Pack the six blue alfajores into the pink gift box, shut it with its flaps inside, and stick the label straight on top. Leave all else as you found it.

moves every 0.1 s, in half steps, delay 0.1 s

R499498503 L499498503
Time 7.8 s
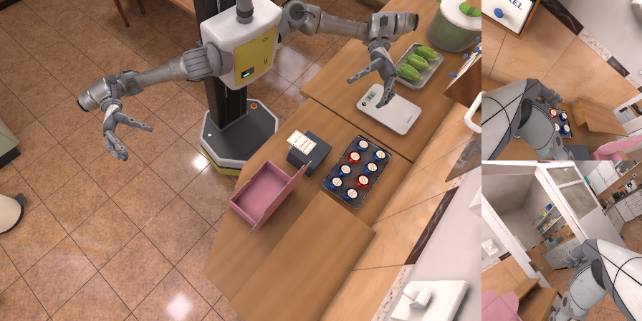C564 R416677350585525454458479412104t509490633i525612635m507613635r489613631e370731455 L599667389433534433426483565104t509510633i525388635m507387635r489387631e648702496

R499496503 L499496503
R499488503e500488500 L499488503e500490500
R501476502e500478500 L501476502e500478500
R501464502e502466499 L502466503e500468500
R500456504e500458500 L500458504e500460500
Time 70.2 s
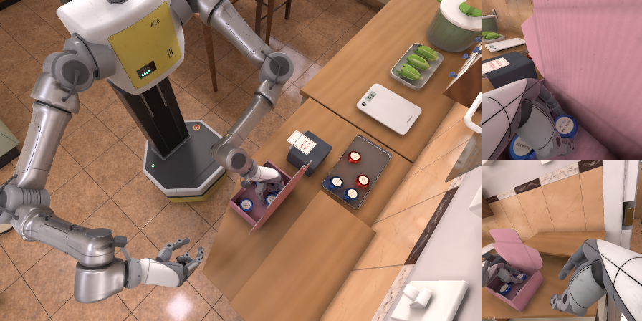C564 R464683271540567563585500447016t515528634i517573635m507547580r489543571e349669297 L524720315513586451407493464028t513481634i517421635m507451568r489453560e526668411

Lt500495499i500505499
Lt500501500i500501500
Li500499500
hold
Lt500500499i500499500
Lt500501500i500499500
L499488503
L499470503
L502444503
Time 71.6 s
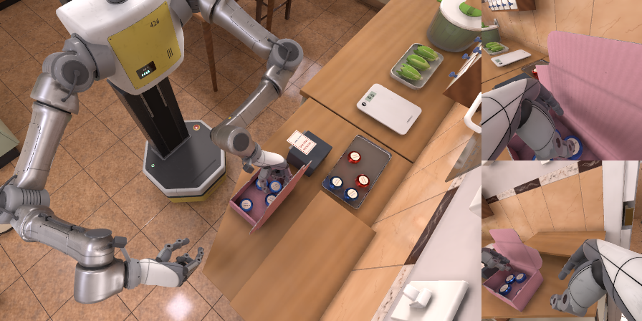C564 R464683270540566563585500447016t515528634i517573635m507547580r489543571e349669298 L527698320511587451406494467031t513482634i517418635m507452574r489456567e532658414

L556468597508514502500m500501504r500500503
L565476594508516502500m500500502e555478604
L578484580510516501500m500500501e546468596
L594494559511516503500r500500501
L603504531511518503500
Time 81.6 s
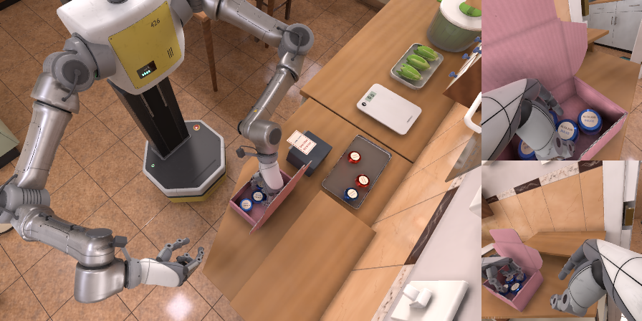C564 R465683271540567563585500447016t515528634i517573635m506547580r489543571e349669298 L513710317470594487445494583031t513482634i516416636m507453579r489457571e543652430

L526418545498488501500e525452539
L541442571497482502500
L551462586494478501500
L557476592494474501500
L559480591497474502500e520492588
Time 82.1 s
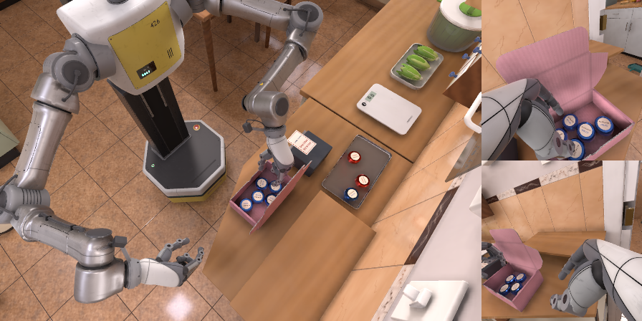C564 R464683271540566563585500447016t515528634i517573635m507547580r489543571e349669297 L520695329471594480435496576031t513482634i516416636m507453580r489457571e549646444

L567484581497472502500e514492582
L579484570494468501500e510496577
L591494550494466501500e505502557
L598500527494466501500e502504531
L600508498494468501500
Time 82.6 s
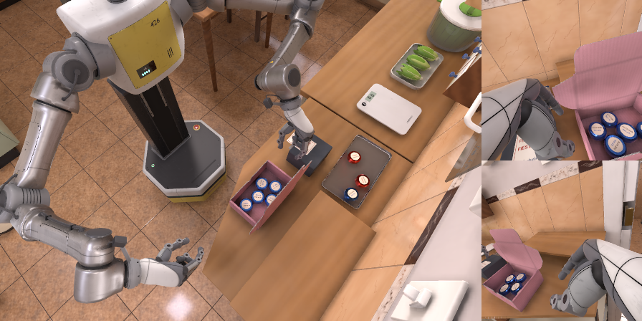C564 R464683271540567563585500447016t515528634i517573635m507547580r489543571e349669298 L540690347477592467417499555031t513482634i516416636m507453580r489457571e553645465

L597512477493470500500
L593516461493472500500
L590518456493472500500e492526445
L588518452493472500500e490520441
L587518450495474499500
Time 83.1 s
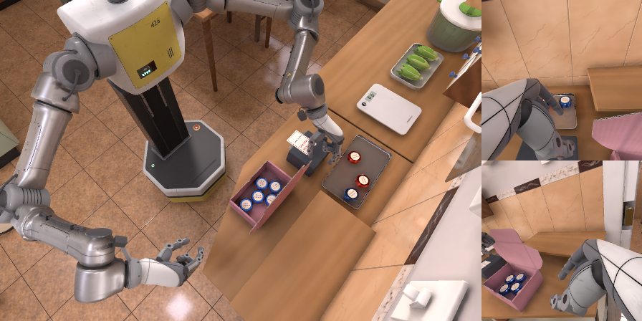C564 R465683271540567563585500447016t515528634i517573635m507547580r489543571e349669298 L565694340486589458405500532031t513482634i516416636m507453580r489457571e552650460

L587520450495474499500
L585522451492474498500
L578532455492476498500e475526424
L569540463495478499500
L544540477496486498500
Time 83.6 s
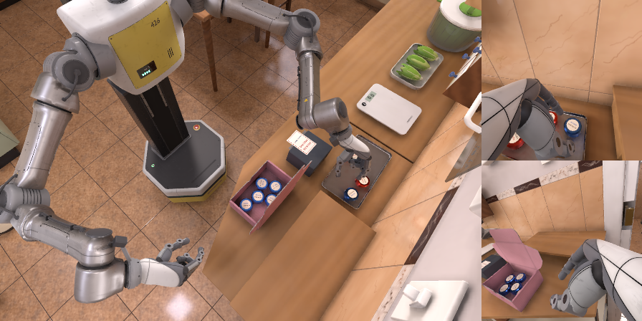C564 R465683271540567563585500447016t515528634i517573635m507547580r489543571e349669298 L588700327495587451400500510031t513482634i516416636m507453580r489457571e548655443

L520536491498492497500
L504522500
L499508503
hold
hold
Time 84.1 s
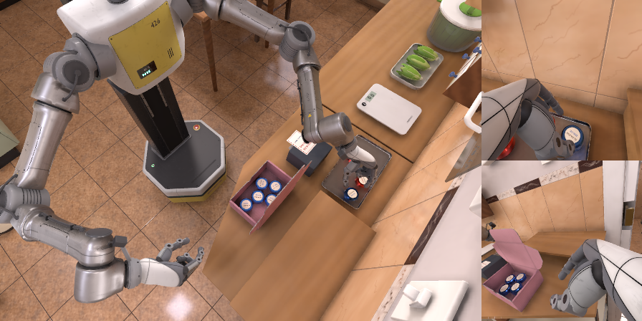C564 R465683271540567563585500447016t515528634i517573635m506547580r489543571e349669298 L595708324500587450400501503031t513482634i516416636m507453580r489457571e544659437

hold
hold
L497512495t500503500i500497500
L497526486t499505500i500495500
L497542483
L499548487
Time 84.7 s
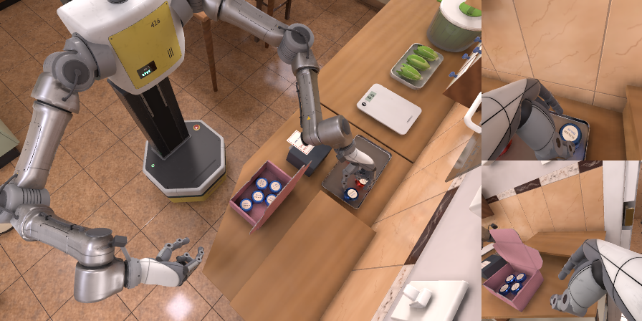C564 R464683271540567563585500447016t515528634i517573635m507547580r489543571e349669298 L594712321500587450400501503036t513485634i516413636m507453580r489457571e542662433

L497540495
L498522501
L500508504
hold
hold
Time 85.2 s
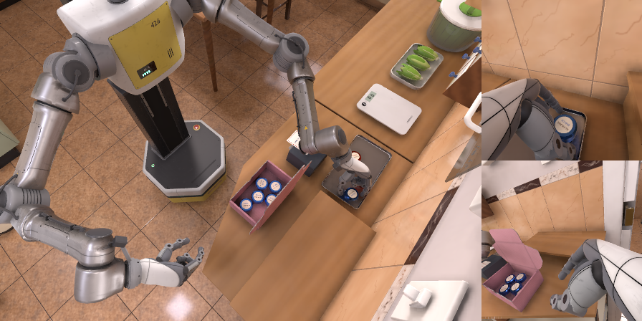C564 R465683271540567563585500447016t515528634i517573635m507547580r489543571e349669298 L594719320500587450400501503038t512487634i516412636m507453580r489457571e540666431

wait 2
Lt501497500i500501500
Lt501494500i500504500
Lt501495500i500508500
Li500505500
Lt500498500i500505500
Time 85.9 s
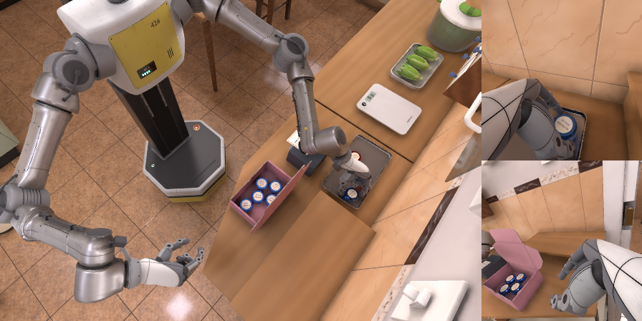C564 R464683271540567563585500447016t515528634i517573635m507547580r489543571e349669298 L594719320500587450400501503030t513481634i516417636m507453580r489457571e540666431

Li500505500
Lt501497500i500502500
Lt500498500i500504499
Lt500493499i500508498m500500498r500500498
Lt500489498i501513497m500500496r500500497
Lt500489498i501511498r500500497
Lt501488498i502511498m500500497r500500497
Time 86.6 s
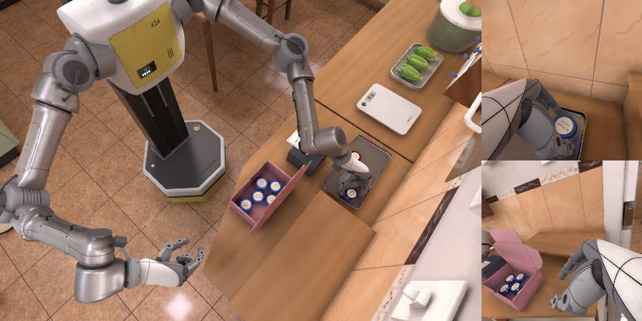C564 R465683271540567563585500447016t515528634i517573635m506547580r489543571e349669298 L594719320500587450400501503026t514480634i516422635m507453577r489457568e540666431

Lt500488498m500500497r500500497
Lt500488498i501511498m500500497r500500497
L498494504t500489498m500500497r500499497
L498480504t501489498m500500497r500499497e502486496
L499460505t500489498m500500497r500499497e507476500
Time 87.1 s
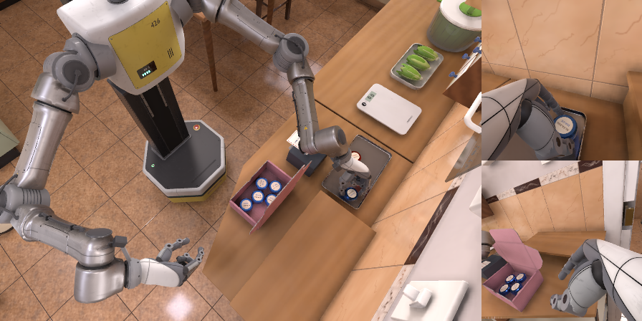C564 R465683271540567563585500447016t515528634i517573635m507547580r489543571e349669298 L594719320500587450400501503026t514479634i516422635m507453572r489456564e540666431

L493434511t500489498m500500497e516466512
L480420521500498500500t500489498m500499497r500499498e521462525
L457426541500494500500t500489498e526470545
L434444558500494500500t500489498m500499499r500499499e526484561
L421462571501492502500t500489498r500499499e522494563
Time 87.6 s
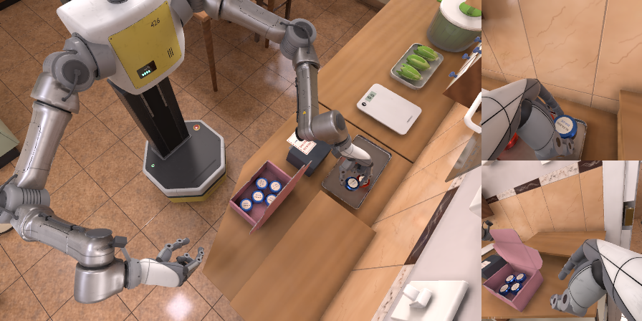C564 R464683271540566563585500447016t515528634i517573635m507547580r489543571e349669298 L586701327503586449400502499026t514480634i516422635m507452568r489454561e547658442

L419468572501492502500t500489498e518494559
L419472572501492502500t500489498e514494552
L418472570501494502500t500489498e510496545
L414474567502492503500t500489498e506498535
L410474561502492503500t500489498e503500517
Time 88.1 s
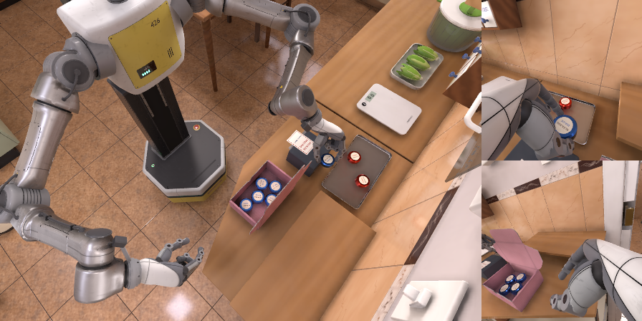C564 R464683271540566563585500447016t515528634i517573635m506547580r489543571e349669298 L567694343506586449400502492027t514479634i516422635m507452568r489454560e550656454

L403478539501490502500t500489498e498506492
L398484515503488501500t500489498e491514459
L399492480503488501500t500489498e479516420
L406500448503488501500t500489498e470518395
L420508424501490502500t500489498e459516383
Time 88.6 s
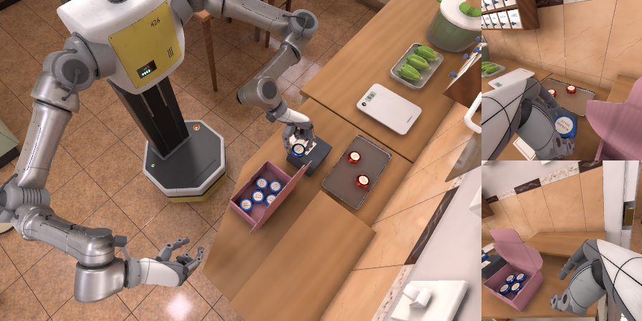C564 R464683271540567563585500447016t515528634i517573635m507547580r489543571e349669298 L543690347511586450402502482027t514479634i516422635m507452568r489454560e549659450

L431512415501490502500t500489498e451516385
L439510413500492500500t499489498e444512389
L439512413500492500500t499489498e439508394
L439512413500492500500t499489498e433504398
L440512412500492500500t499489498e428498403
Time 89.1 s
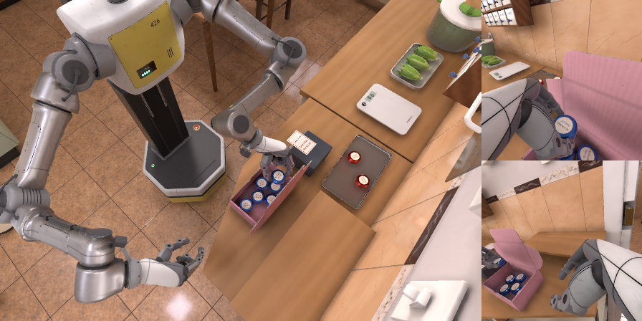C564 R465683271540567563585500447016t515528634i517573635m507547580r489543571e349669298 L526694324514587452403501474027t514480634i516422635m507452568r489454560e536662421

L441514414497492499500t499489498e423498410
L446516422497494499500t499489498e425498421
L463520447497496499500t499489498
L481526474t499489498
L493518492t499489498
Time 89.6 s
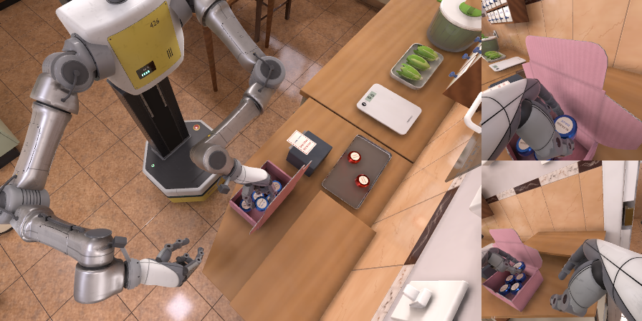C564 R464683270540566563585500447016t515528634i517573635m507547580r489543571e349669298 L513699304517587453405502468027t514480634i516422635m507452568r489454560e518662400

Lt499489498
L499498503500500500500t499489498
Lt499489498
L499498503t499489498
Lt499489498
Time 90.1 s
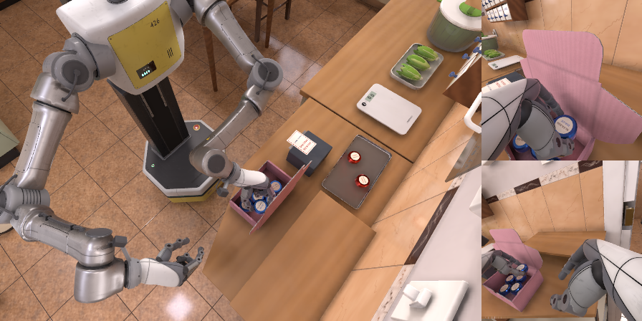C564 R464683271540567563585500447016t515528634i517573635m506547580r489543571e349669298 L513701303517587453405502468027t514480634i516422635m507452568r489454560e516663399

L502504503t499489498
L502512503t499489498
L504526502t499489498
L504538500t499489498
L504548500t499489498e489522501
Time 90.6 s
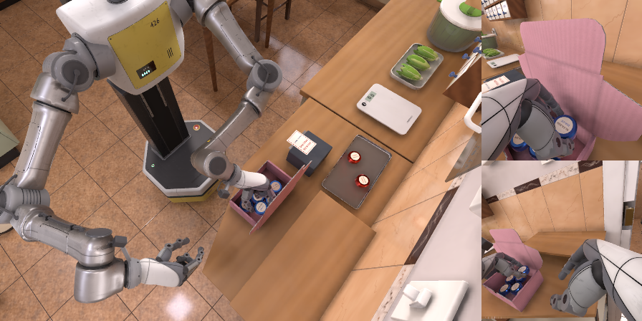C564 R464683271540567563585500447016t515528634i517573635m507547580r489543571e349669298 L513705303517587453405502468027t514480634i516422635m507452568r489454560e516665399

L502550503t499489498e491518500
L500548504t499489498
L500542504498500501500t499489498
L500532504t499489498
L499520503t499489498
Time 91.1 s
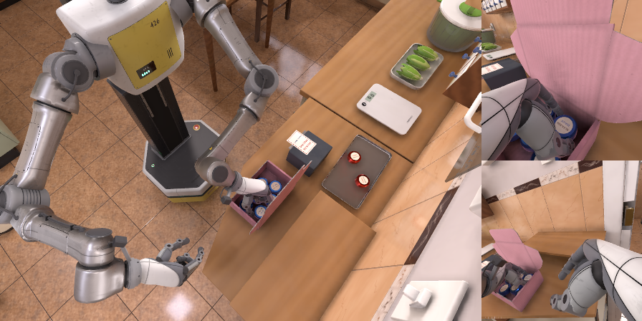C564 R464683271540567563585500447016t515528634i517573635m507547580r489543571e349669297 L514718303517586453405501468027t514480634i516422635m507452568r489454560e514670400

L499508503t498489498
Lt498489498
Lt498489498
Lt498489498
Lt498491499i501509499
Lt499497500i500503500
Lt500501500i500499500
hold
Li500499500
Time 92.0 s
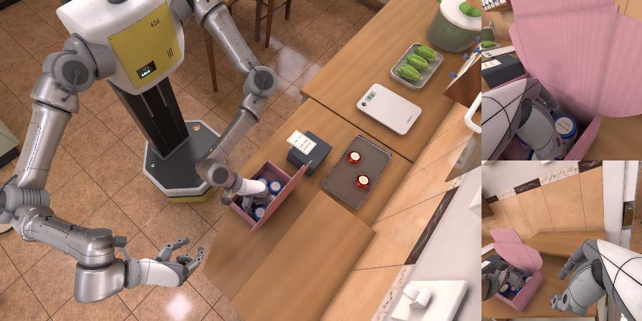C564 R464683271540567563585500447016t515528634i517573635m507547580r489543571e349669297 L514720303517586453405501468029t513481634i516420635m507452568r489454560e513672401

Lt500501500
L499496503i500499500
L499482503
L499464503
L502436503i500499500m500500502r500501502e511464491
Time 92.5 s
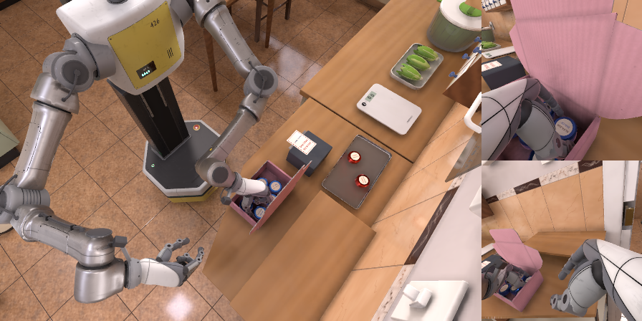C564 R465683271540567563585500447016t515528634i517573635m507547580r489543571e349669297 L514717303517586452405501468031t513482634i516419635m507452568r489454560e513672401

L501414506m500501506r500501505
L510408522498508501500i500498500m500500506r500503507
R502496503498500501500 L520418539496516500500m500500507r500502507
R512488509497502502500 L537444562491524500500m500500506r500501506e579484574
R523480517494504501500 L546472577488530502500m500501505e591492602
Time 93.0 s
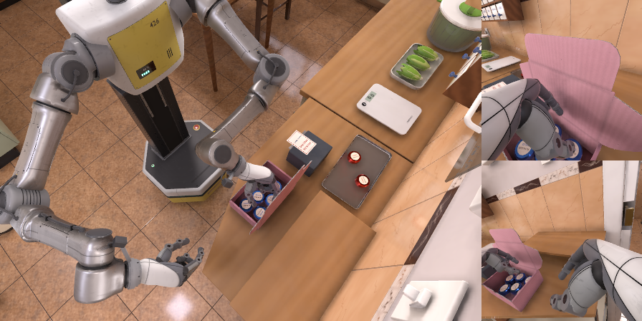C564 R465683270539567563585500447016t515528634i517573635m507547580r489543571e349669297 L516697308513585449403501476032t513482634i516417635m507452576r489457568e522663404

R542466525491506500500 L549488585489534504500r500500502
R557454532489508501500 L547490586489536504500
R569442536487510501500 L546490584489536504500e567500637
R573442539484510500500 L548492583486534503500e556494643
R576440540484512500500 L548492583486534503500e545490647
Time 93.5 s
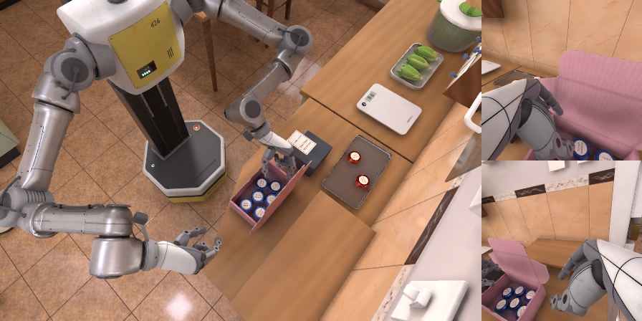C564 R479673277542573554581496442016t515528634i517573635m507547580r489543571e355666294 L528694328494579439400497506031t513482634i516417635m507453580r489457571e543663436

R576440540485512502500 L549492582488536502500e534486649
R577442541485510502500 L551492577488536502500e522484644
R579448542484510500500 L554494566487536505500e512476629
R581458546488508500500 L559494542487536505500
R582472547491508500500 L566492520486536503500
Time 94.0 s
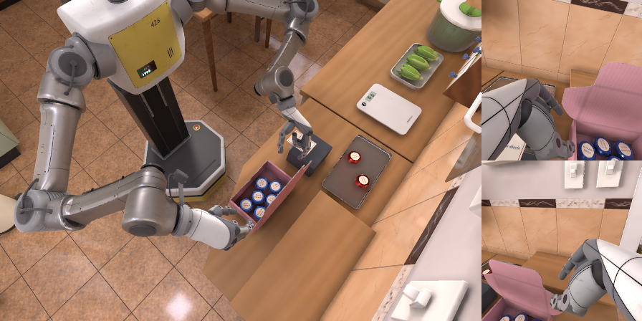C564 R499659286546580539575489435016t515528634i517573635m506547580r489543571e374661291 L540691346472572436407497537031t513482634i516417635m507453580r489457571e551658472

R581486548493506500500 L571494487488534502500
R574498545 L572496466488528502500
R554504534 L558496460490520503500
R533502522 L538494469494514501500
R512500514 L516494484
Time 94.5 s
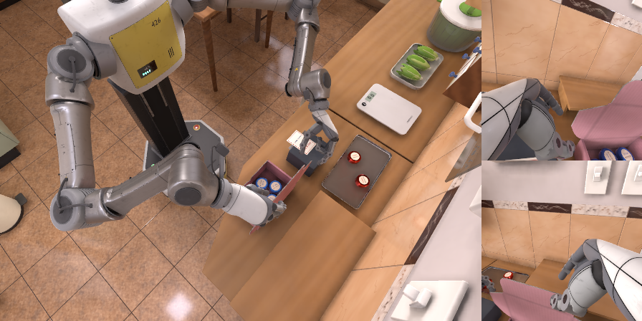C564 R518658296546581535574487434016t515528634i517573635m506547580r489543571e395661292 L556690341455565439419499559031t513482634i516417635m507453580r489457571e552650477

hold
hold
hold
L500500500
hold
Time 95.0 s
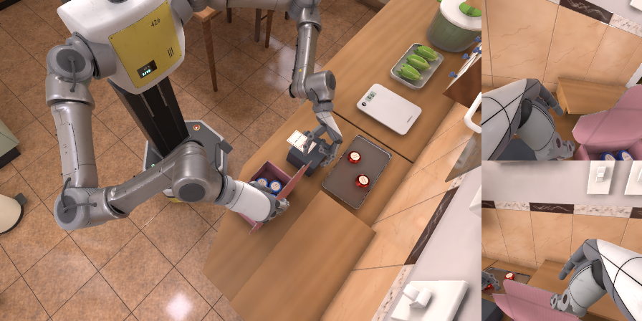C564 R519658298547581535573486434016t515528634i517573635m506547580r489543571e397662293 L557690340454565439420500560031t513482634i516417635m507453580r489457571e553649474

R497498499
L497498499
hold
hold
hold
R498506501t500503500i499498500 Lt500497500i500503500
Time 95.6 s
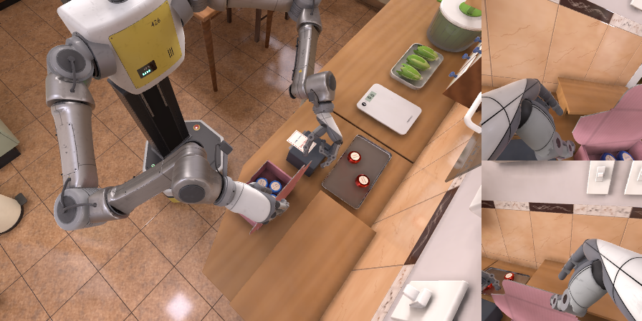C564 R519658297547581535573486434016t515528634i517573635m506547580r489543571e397662293 L557690339454565439420500560031t513482634i516417635m507453580r489457571e553649474

R496514500t501505500i500496500 Lt501494500i500507500
R496526500i500496500 Lt501491500i500510500
R496534500t501504500i500496500 Lt501490500i500507500
R497530502t501504500i500496500 Li500505500
R497520502i500496500 Lt500498500i500504500
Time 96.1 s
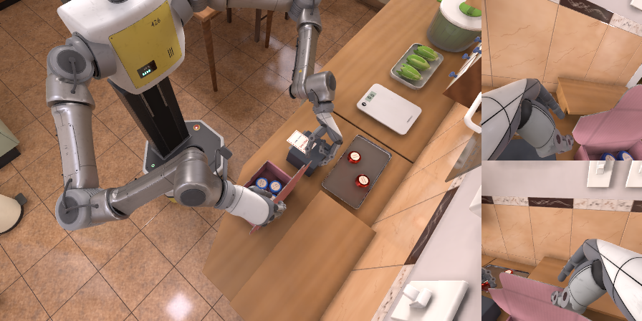C564 R519664297547581535573486434009t516533634i517569635m507547580r489543571e395665293 L557690339454565439420500560017t515472634i516426635m507453580r489457571e553649474

R499510503t500504500i500496500 Lt500502500i500501500
R499502503t500504500i500496500 Lt500496499i501505499m500500499
Ri500495500 Lt500499500i500501500m500500501
Rt501504500i501495500 Li500501500m500500501
Rt501504500i501495500 Lt500496499i500505499m500500499r500500499
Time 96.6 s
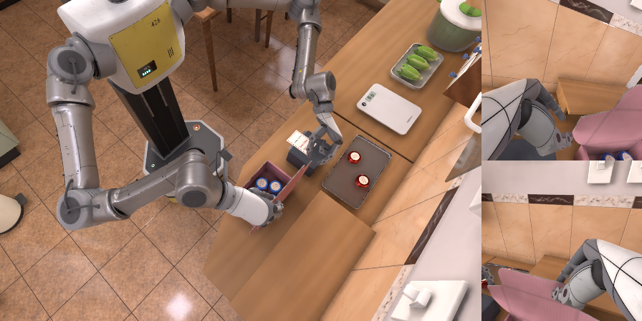C564 R519666297547581535573486434000t517539634i517561636m506547580r489543571e395667294 L557690339454565439420500560012t515470634i517430635m507453580r489457571e553649474

R497498502499500498500i501495500 Lt500500501i499500500m500499500r500500501
R495500503495500496500t500504500i500495500 Lt500498500i500502500r500500501
R492500507493500492500t501504500i500497500 Lt500501501i500497501
R487502510487500485500t500504499i501495498
R483504514481500479500t501508496i502489495m500500497r500500497 Lt500501500
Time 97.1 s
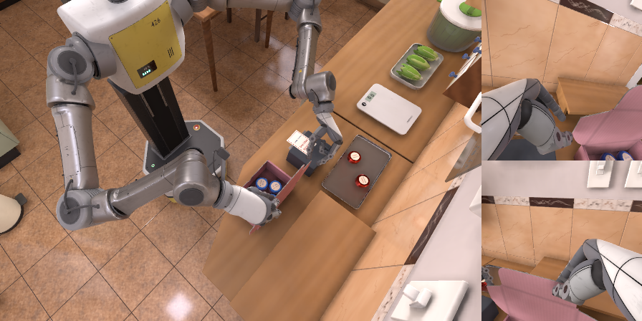C564 R518666298550581532573481434000t517543635i517558636m506547580r489543571e394669294 L557690339454565439420500560011t515469634i517431635m507453580r489457572e553649474

R482506517477500476500t501513494i503485493
R480508518476500474500t501513495i502486494m500500496r500500497
R480510518477500472500t501512496m500500497r500500497
R482514517477500472500t500512496m500500497r500500497
R484518516475500473500t500511496m500500497r500500497
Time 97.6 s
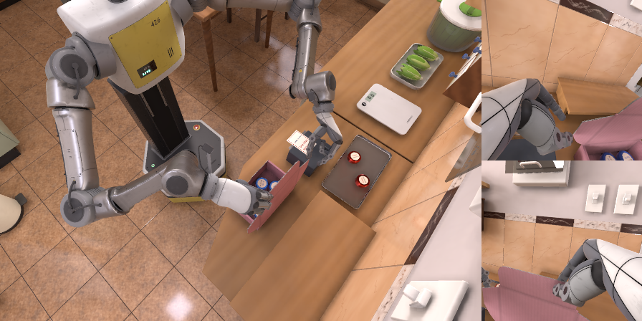C564 R514667302569571514564449442000t518544633i518557635m507547575r489544566e384687302 L557690339454565439420500560012t515469634i517430636m507452580r489457572e553649474

R485522513476500474500t500511496m500500497r500501497
R486528512478500473500t500510496m500500497r500501497
R486534512478500473500t500509497m500500497r500501497
R488542511475500473500t499507498i503484494m500500497
R491548508476500474500t499505499m500500497r500501498
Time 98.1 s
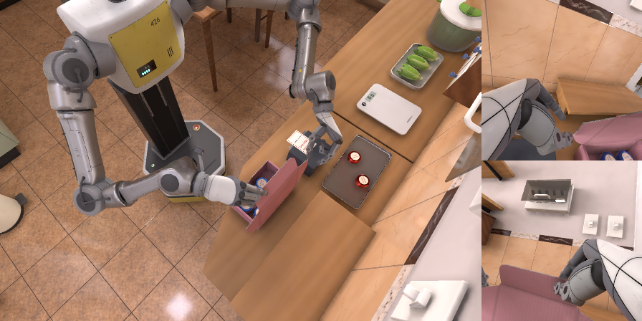C564 R510671305584554500548424456000t518547633i517559636m507548570r489545562e379707317 L557690339454564439420500560012t515469634i517430636m507452580r489457572e553649474

R496552505479500475500t499507498m500501498
R499550503480500477500t500510497m500501498r500502499
R500542500486500483500t500511496
R500530500491500489500t500512495
R502514499498500497500t500514495
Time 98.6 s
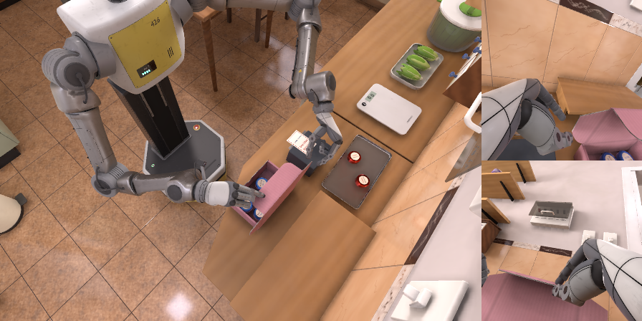C564 R510680305592538494534411469000t517542635i518559636m507549568r489547560e379720334 L557690339454565439420500560012t515469634i517430636m507452580r489457572e553649474

R500502500503500505500t501515495
R500488500509500511500t501515495
R499480503512500514500t501514495
R498480501510500513500t501514495e494466448
R499486503508500509500t501513495e497472458
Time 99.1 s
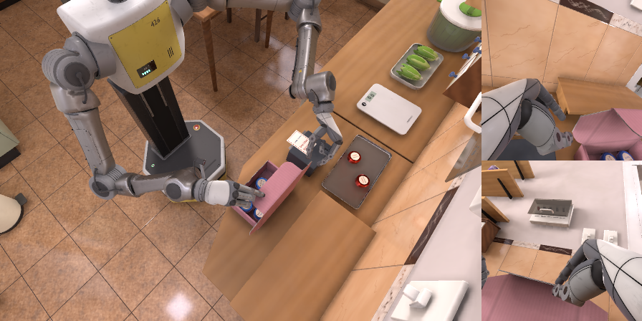C564 R510678305590543496538415465000t517543634i518558636m507549567r489547560e378718331 L557690339454565439420500560012t515469634i517430636m507452580r489457572e553649474

Rt501513495
R498498501502500503500t500512495
Rt500512495
Rt500513496
Rt501513496
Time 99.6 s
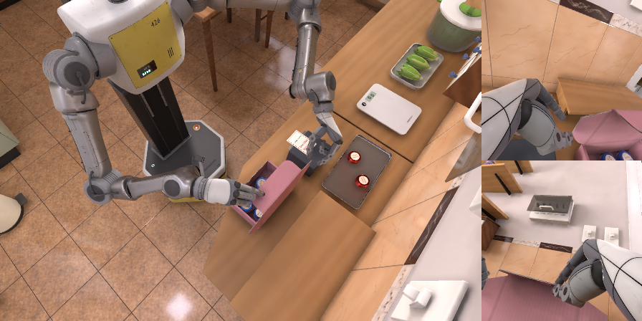C564 R510676305589546497541417463000t517543634i518557635m507549567r489547560e377714326 L557690339454565439420500560012t515469634i517430636m507452580r489457572e553649474

Rt501513496
Rt501513495
Rt501513495 L497498502
Rt501513495
Rt501513495
Rt501513495
Rt501513495
R502496499503500505500t500506498i501493497
R503490498508500509500t500500501i500499500
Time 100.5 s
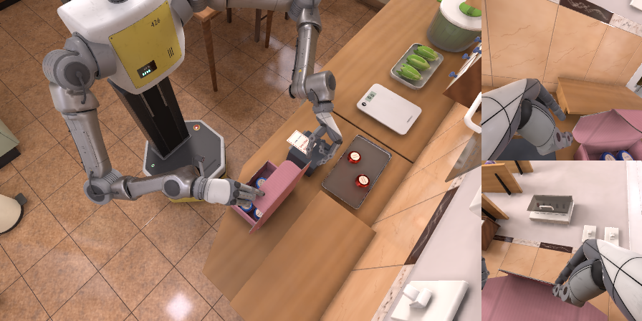C564 R510676305589546497541417463000t517543634i518557635m507549567r489547560e377714326 L557690339454565439420500560012t515469634i517430636m507452580r489457572e553649474

R503484498512500514500t500499500i500501500
R503480498515500514500
R502480499512500514500t500500499i500501499
R500480500510500513500t500499500i500501500
R498480504509500511500t499495500i499506500m500500501
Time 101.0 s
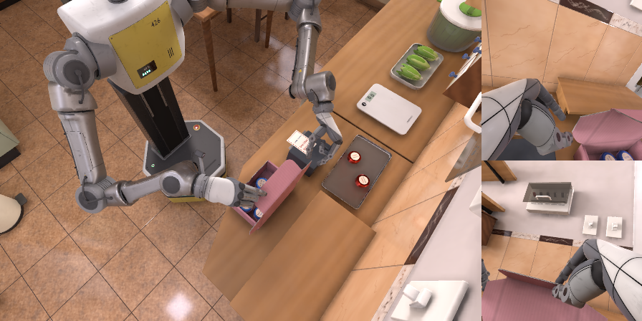C564 R511673305582557503551428454000t517541634i518559635m507549567r489547560e378704314 L557690339454565439420500560012t515469634i517430636m507452580r489457572e553649474

R492480507508500509500t499491500i499510500m500500502r500498505
R487482510506500506500t498491500i498510500m500498508
R484484512m500499505r500499506
R474488508505500504500m500499507r500499506
R460494498514500508500m500500506r500499505
